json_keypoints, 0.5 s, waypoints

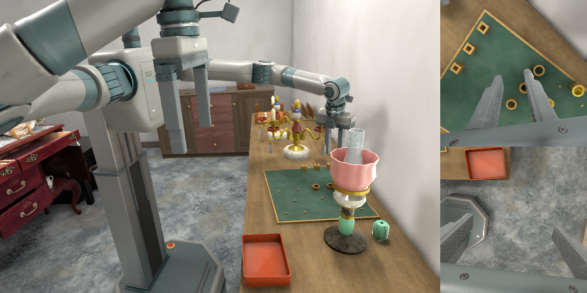R 454 -480 441, 0 0 -100, 0 -100 0, 128. L 789 125 148, 6 12 -99, 86 -51 -1, 34. Base. Camera 638 -913 594, -28 89 -37, 96 26 -9
{"right": {"points": [454.4, -479.9, 561.2, 454.1, -406.0, 441.2, 454.0, -554.0, 441.3]}, "left": {"points": [781.5, 110.8, 266.9, 812.1, 111.2, 147.7, 765.4, 139.1, 148.2]}, "base": [0.0, 0.0, 0.000]}

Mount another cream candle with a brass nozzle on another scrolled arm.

{"right": {"points": [454.3, -479.8, 561.2, 454.0, -405.9, 441.1, 453.9, -553.9, 441.3]}, "left": {"points": [796.2, 74.7, 240.8, 827.8, 75.9, 121.9, 780.6, 103.1, 122.1]}, "base": [-0.1, 0.0, 0.000]}
